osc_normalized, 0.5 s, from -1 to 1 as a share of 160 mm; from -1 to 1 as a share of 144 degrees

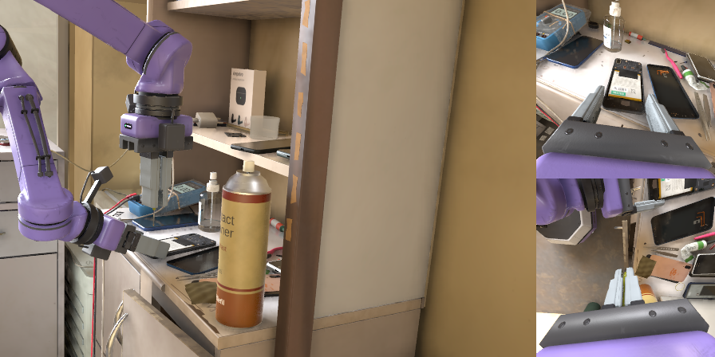R 520 -140 146, 0 0 -100, 97 26 0, 7. L 569 26 18, 88 26 -41, 28 -96 0, 72. Camera 237 -937 350, 50 84 -19, 86 -50 7

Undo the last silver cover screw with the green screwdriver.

[-0.004, -0.035, 0.009, -0.001, -0.002, -0.079, 0.99, 0.001, 0.000, -0.003, 0.000, 0.000, 0.000, -0.85]
